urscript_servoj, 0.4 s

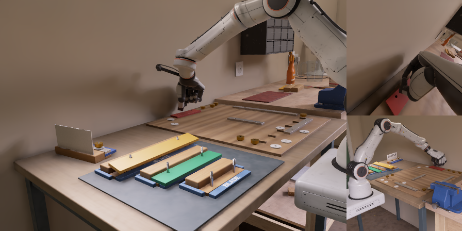R joints 0 35 84 -67 52 91, 823 -119 24, 23 -1 -97, 38 -92 10, 0, tips 24 56 154, 27 74 156, 10 62 97, -14 58 86, -31 57 78. Torso joints 435. Camera -38 858 317, 67 -71 -24, -73 -68 -4
servoj([0.0043, 0.6104, 1.4601, -1.1669, 0.9022, 1.5957])
rq_move(255)
set_thumb([0.024, 0.056, 0.154])
set_index([0.027, 0.074, 0.156])
set_middle([0.010, 0.062, 0.097])
set_ring([-0.014, 0.058, 0.086])
set_little([-0.031, 0.057, 0.078])
set_torso([0.435])

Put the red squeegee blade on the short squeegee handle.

servoj([0.0006, 0.6367, 1.4291, -1.1763, 0.9198, 1.6114])
set_thumb([0.024, 0.057, 0.154])
set_index([0.027, 0.073, 0.156])
set_middle([0.009, 0.062, 0.097])
set_ring([-0.015, 0.058, 0.086])
set_little([-0.030, 0.056, 0.078])
